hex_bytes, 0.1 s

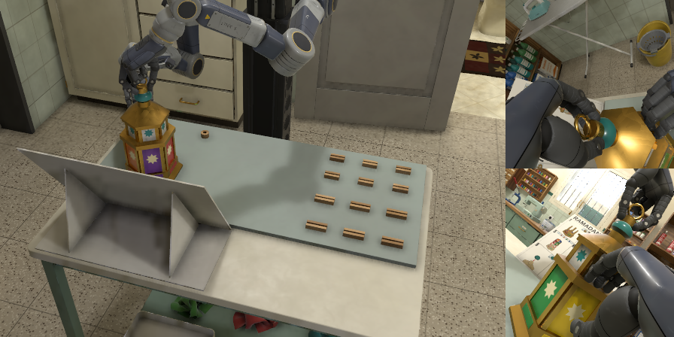R -275 844 1268, 18 70 -69, 17 -72 -68, 51, tips 14 14 124, 21 80 126, 4 81 126, -12 80 122, -27 82 109. L -263 700 1183, 0 100 0, 98 0 21, 18, tips 16 -31 124, 24 -64 125, 6 -64 125, -10 -43 56, -22 -41 51. Base. Camera 1813, 0 63 78, 100 -1 0

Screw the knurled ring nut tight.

8008008008008008009F88008008008008008008008008008008008008008008008058058087FC8095BDC287FD8128028047EC8028017E6803800800800800800800800800800
